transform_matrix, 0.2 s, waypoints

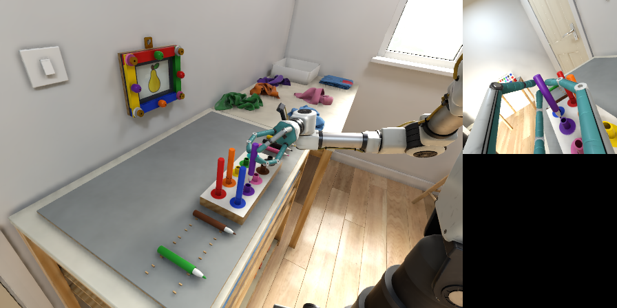R 413 -122 182, 18 98 -1, 50 -10 -86, 20, tips 0 -16 199, 16 10 200, -14 7 199. Base. Camera 234 390 529, 37 -75 -56, -86 -50 9
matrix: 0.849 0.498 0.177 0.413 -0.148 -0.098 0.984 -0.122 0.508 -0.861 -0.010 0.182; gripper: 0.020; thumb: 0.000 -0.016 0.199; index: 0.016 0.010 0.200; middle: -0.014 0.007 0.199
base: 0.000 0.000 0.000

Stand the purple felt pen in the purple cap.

matrix: 0.845 0.504 0.177 0.414 -0.147 -0.101 0.984 -0.121 0.514 -0.858 -0.011 0.171; gripper: 0.006; thumb: 0.000 -0.013 0.198; index: 0.009 0.005 0.198; middle: -0.011 0.006 0.198
